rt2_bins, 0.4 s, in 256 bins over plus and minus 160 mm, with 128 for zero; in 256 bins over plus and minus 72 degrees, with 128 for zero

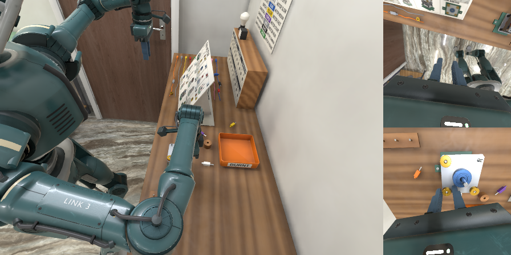R 456 -86 119, 1 1 -100, 6 100 1, 25. L 360 299 324, 1 -1 -100, -27 -96 0, 23. Base. Camera 344 -461 687, 20 66 -72, 97 -23 7

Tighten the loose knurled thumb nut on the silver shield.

0 128 128 128 128 128 169 198 128 128 128 128 128 128 201 128 128 128
